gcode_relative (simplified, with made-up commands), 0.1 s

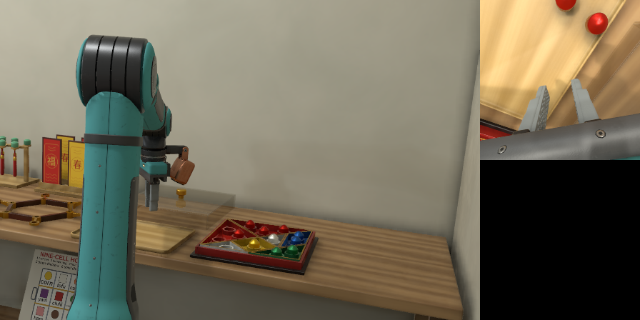R 563 347 68, 0 -1 -100, 53 85 0, 31. Camera -536 -620 468, 83 53 -18, 54 -84 7

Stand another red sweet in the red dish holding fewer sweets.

G91 G1 X-4.2 Y19.1 Z-2.7
